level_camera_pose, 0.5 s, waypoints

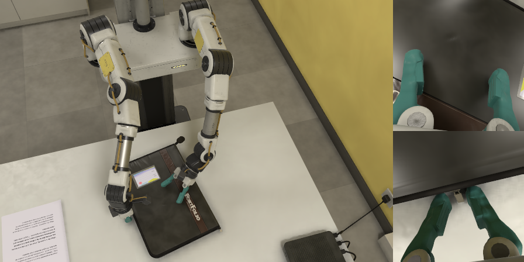R -238 1289 494, 1 100 -1, 44 -1 -90, 18. L -78 1268 574, -61 58 -55, -67 0 74, 72. Camera 2056, 1 83 55, 100 -1 0
R440822374501600499544499410018 L481817394439558445433500574072

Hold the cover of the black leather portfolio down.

R440824374501600499545499410017 L480818394439558445433500574072
